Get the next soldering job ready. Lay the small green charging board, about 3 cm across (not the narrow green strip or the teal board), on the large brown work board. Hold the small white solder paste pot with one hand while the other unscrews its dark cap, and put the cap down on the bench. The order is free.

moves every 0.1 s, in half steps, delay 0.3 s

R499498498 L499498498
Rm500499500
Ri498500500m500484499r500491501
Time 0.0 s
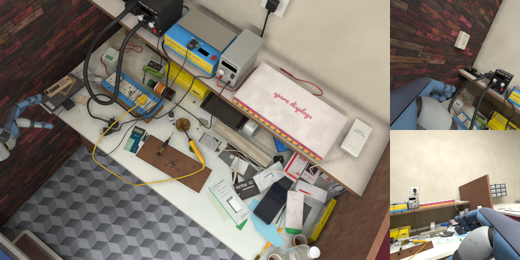C564 R473750227498538592592465517081t513490603i518589604m503590605r489590602e432669201 L414725360584532544547501411080t513510603i518411604m503411605r489410602e348661268

Ri496500500m500463488r500464495
Ri496500500m501453468r502446473
Ri497500500m502464463r502456456
Rm501484473r502480460
Rm501496488
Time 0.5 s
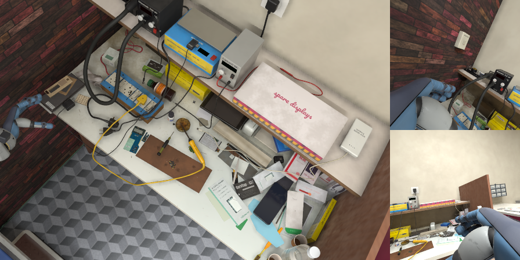C564 R473750227498538592592465517073t513490603i515589604m503562599r489566601e432669201 L415725360584532544547501411080t513510603i518411604m503411605r489410602e348661268

Rm500499494
Rt500501500i500499500m500500496r500500498
R511500512497498495500t500505501i500496501m500500497
R531502534493496486500t500506501i500494501
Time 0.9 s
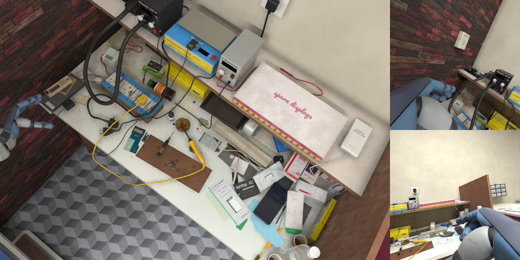C564 R473750227498538592592465517061t513489603i513589604m505537566r491534557e432669201 L415725360584532544547501411080t513510603i518411604m503411605r489410602e348661268

R550504558489494474500t500509499i499488495
R566504576484492465500t500512493i500486488
R572506589481490463500t500513487i500488487
R571510596480488461500t500510488i500498494
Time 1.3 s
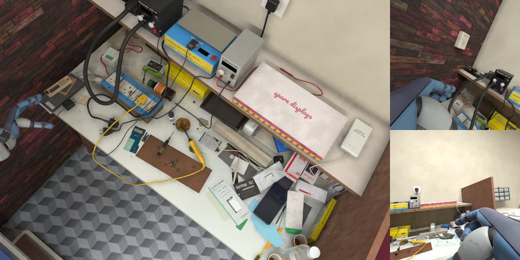C564 R478751232499542591589459520053t513495604i513583605m505537562r491534556e433670202 L415725360584532544547501411080t513510603i518411604m503411605r489410602e348661268

R568512602480488461500t499503494i500497497
R563514605480488461500t500502497
R557518608477486460500t500502501i501496498r500500499e549518529
R554522610476484461500t501512499i502488496m500500498r500500498e548522532
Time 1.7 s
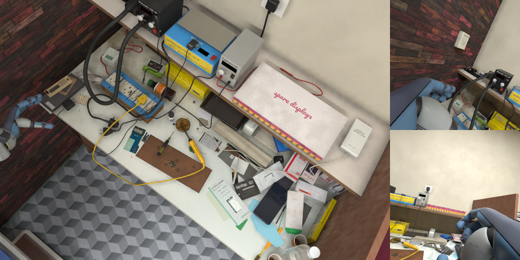C564 R494753252505554584571439535031t513510592i513570593m505537562r491534556e443671208 L415725360584532544546501411080t513510603i518411604m503411605r489410602e348661268

R547524611476482463500t500502500i501497499m500500499r500500499
R541526611476482463500t500498498i499503500m500500501
R538530613475482464500i499507502m500500501r500500501 L497498499
R533532613473480464500
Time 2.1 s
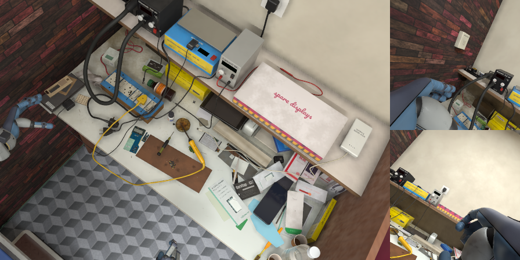C564 R506758273512564576550430551025t513513592i514564591m505537562r491534555e453676215 L415725360584532544547501411080t513510603i518411604m503411605r489410602e348661268

R529534613473480464500
R526538612472480467500
R522540613470478468500e534536566
R518542614470476468500
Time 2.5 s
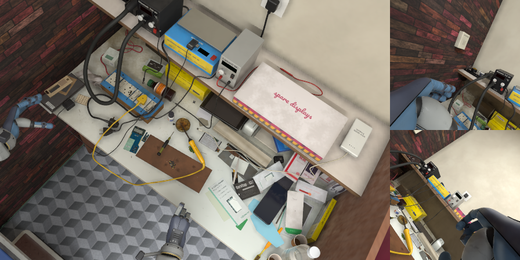C564 R515766301521574564517433572028t513511590i513567592m505537562r491534555e464681227 L414725360584532544546501411080t513510603i518411604m503411605r489410602e348661268

R514544614471476470500
R509544614469476471500
R506546614468476472500
R505548612466476473500
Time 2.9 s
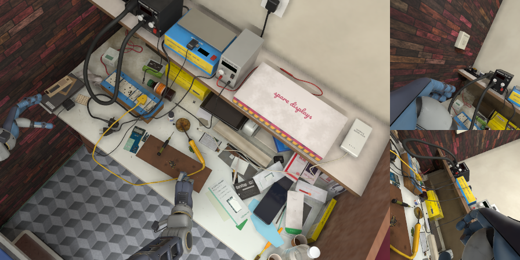C564 R520775324528580553492447584028t513511590i513567592m505537562r491534556e471689242 L414725360584532544547501411080t513510603i518411604m503411605r489410602e348661268

R508556604466476477500
R511564591467478483500
R512566568471484488500
R512558546476488492500
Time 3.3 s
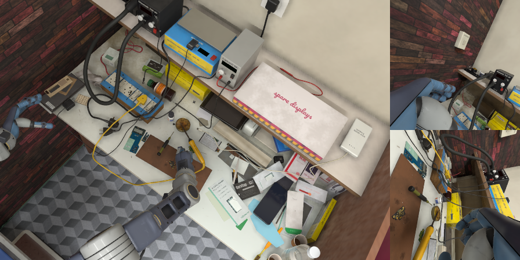C564 R523787352538585537463477590028t513511590i513567592m505537562r491534556e473700263 L414725360584532544547501411080t513510603i518411604m503411605r489410602e348661268

R510536524485494497500
R504514507495498498500
hold
hold
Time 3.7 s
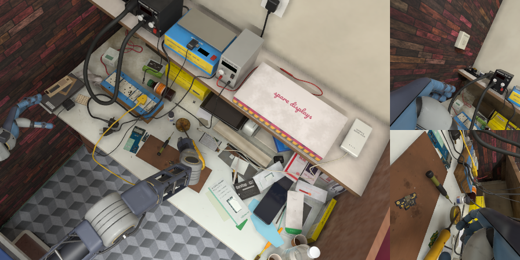C564 R526801365541588524451499587028t513511590i513567592m505537562r491534556e470717284 L414725360584532544547501411080t513510603i518411604m503411605r489410602e348661268

R497496499
hold
hold
R499494498
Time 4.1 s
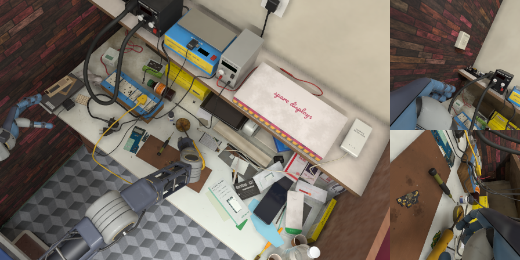C564 R526802365541588523451500587028t513511590i513567592m505537562r491534556e470719286 L414725360584532544547501412080t513510603i518411604m503411605r489410602e348661268

hold
hold
R499502498
R502520499
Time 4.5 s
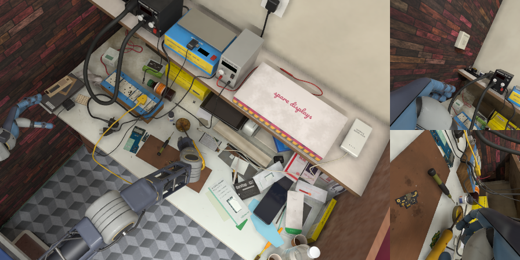C564 R526802365541588523451500587028t513511590i513567592m505537562r491534556e470719286 L414725360584532544546501411080t513510603i518411604m503411605r489410602e348661268

R506540504502500499500
R509544504504498498500
R511534503503496496500
R513518504503494496500
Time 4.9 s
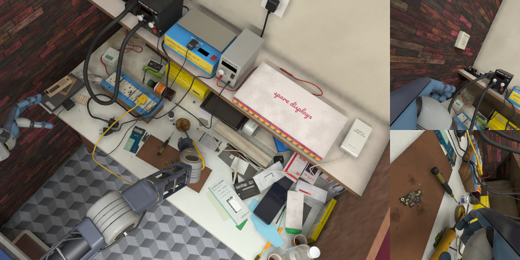C564 R526804365541588523451500587028t513511590i513567592m505537562r491534556e470720286 L414725360584532544546501411080t513510603i518411604m503411605r489410602e348661268

R513504507503494496500
R513498507502494495500
R512498505502494495500
R512498505503494496500
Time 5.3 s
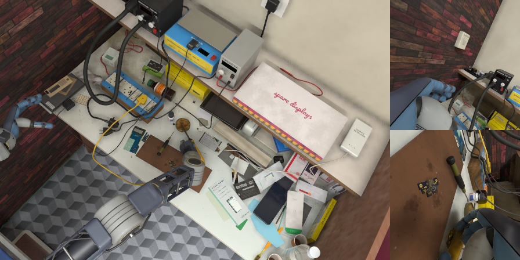C564 R529812367542587526449500586028t513511590i513567592m505537562r491534556e473729286 L414725360584532544546501411080t513510603i518411604m503411605r489410602e348661268

R512496505504496495500
R512498505504496495500
R512498505503494496500
R513498507503494496500
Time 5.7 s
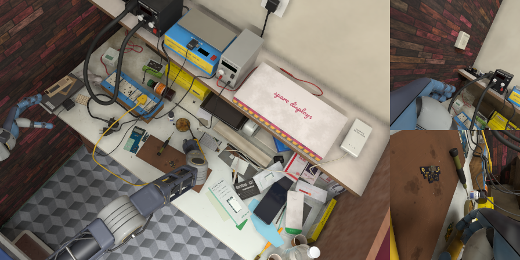C564 R532812369544585529444500583028t513511590i513567592m505537562r491534556e474733287 L414725360584532544546501411080t513510603i518411604m503411605r489410602e348661268

R513498507504496495500
R512498505504496494500
R509496504t500503500i500495500
R495492503501510506500t500505500
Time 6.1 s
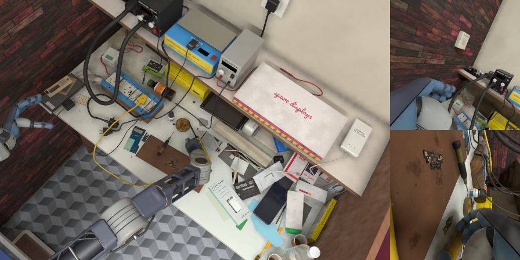C564 R535812370545583533441500581028t513511590i513567592m505537562r491534556e475738287 L414725360584532544546501411080t513510603i518411604m503411605r489410602e348661268

R475488499497526515500i500495500
R461482498494538523500t500503500i500495500
R457480495496548527500t500502500e464430518
R471486497499554530500i500498500
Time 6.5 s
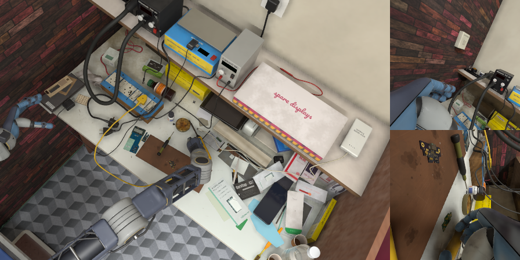C564 R536811371545583532445498584023t513514590i513563592m505537562r491534556e476740287 L414725360584532544547501411080t513510603i518411604m503411605r489410602e348661268

R487492497503558528500t500499500i500497499
R497496499505558527500t501508498i502490496m500500498r500500498
R498496501505558527500t500503499i500497499m501500500r501500500
R500496500506558526500t501510498i501493498m500500498r500500498
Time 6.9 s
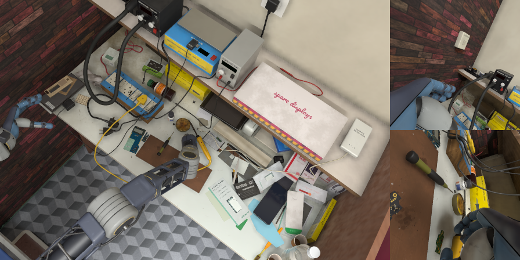C564 R528808371537591517475492597019t513517590i514559592m505537562r491534556e469726290 L414725360584532544546501411080t513510603i518411604m503411605r489410602e348661268

R499496498506560526500t500498501i499506502m500500501r500500501
R501498497505560527500
R502500499504558525500
R503504501502558521500m500500501
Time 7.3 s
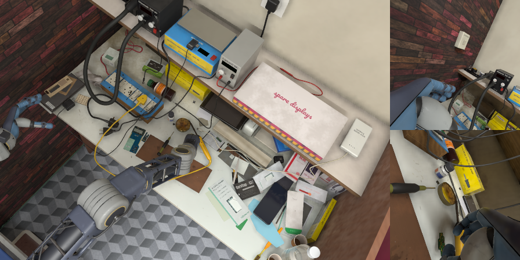C564 R528808370520598506528488595009t514524589i515552590m505537561r492534554e463723295 L414725360584532544547501411080t513510603i518411604m503411605r489410602e348661268

R504508503499556516500
R503506505497548511500
R502506504497536508500
R500502500497520504500
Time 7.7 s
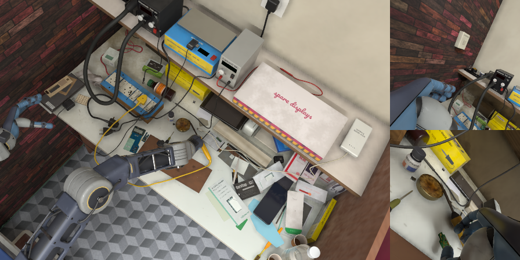C564 R528809370506600503563494577016t514520590i514559591m505537562r492534555e452728305 L414725360584532544547501411080t513510603i518411604m503411605r489410602e348661267

hold
hold
hold
R499500498
